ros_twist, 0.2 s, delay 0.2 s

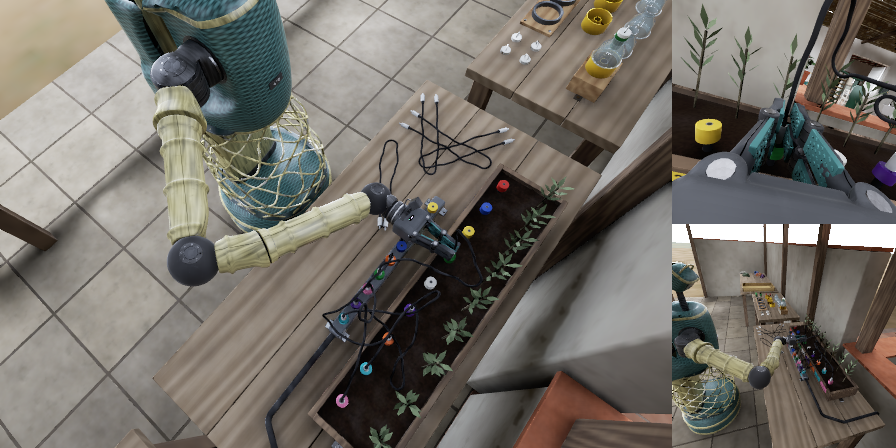R 907 -179 130, 100 -6 1, -6 -100 0, 11. Camera 931 -605 1100, -28 30 -91, 81 59 -5

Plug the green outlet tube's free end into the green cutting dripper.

twist: {linear: {x: 0.000, y: 0.001, z: 0.002}, angular: {x: -0.01, y: -0.02, z: -0.01}}
gripper: {position: 0.026}
